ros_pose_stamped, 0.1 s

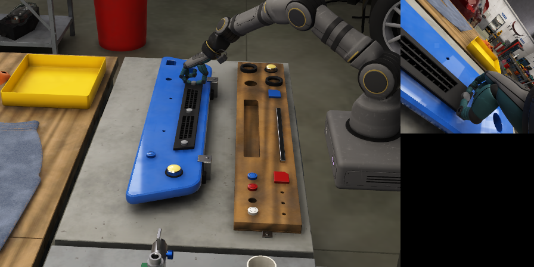R 567 -314 38, 0 0 -100, 100 -10 0, 7, tips 14 25 91, 15 51 91, 5 37 54. Base. Camera 453 1587 969, 4 -86 -50, -100 -6 2
pose: {position: {x: 0.5670, y: -0.3144, z: 0.0377}, orientation: {x: -0.740, y: -0.672, z: -0.001, w: 0.001}}
gripper: {position: 0.0069}
thumb: {thumb_x: 0.0141, thumb_y: 0.0247, thumb_z: 0.0908}
index: {index_x: 0.0149, index_y: 0.0514, index_z: 0.0913}
middle: {middle_x: 0.0055, middle_y: 0.0369, middle_z: 0.0542}
base: {forward: 0.0000, left: 0.0000, turn_left: 0.000}

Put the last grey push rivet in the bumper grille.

pose: {position: {x: 0.5661, y: -0.3140, z: 0.0393}, orientation: {x: -0.740, y: -0.673, z: -0.001, w: 0.001}}
gripper: {position: 0.0078}
thumb: {thumb_x: 0.0141, thumb_y: 0.0236, thumb_z: 0.0908}
index: {index_x: 0.0149, index_y: 0.0524, index_z: 0.0913}
middle: {middle_x: 0.0055, middle_y: 0.0369, middle_z: 0.0541}
base: {forward: 0.0001, left: 0.0001, turn_left: 0.000}
